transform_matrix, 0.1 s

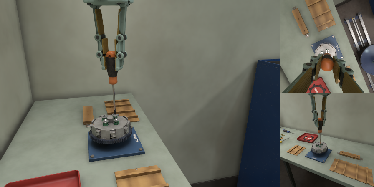R 798 -39 271, 0 -1 -100, -99 -14 0, 31. Base. Camera 429 524 395, 41 -85 -32, -90 -44 0
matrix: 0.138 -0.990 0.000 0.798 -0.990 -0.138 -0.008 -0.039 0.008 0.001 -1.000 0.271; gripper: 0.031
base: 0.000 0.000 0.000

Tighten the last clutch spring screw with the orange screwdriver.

matrix: -0.209 -0.978 0.003 0.797 -0.978 0.209 0.003 -0.040 -0.003 -0.002 -1.000 0.269; gripper: 0.021
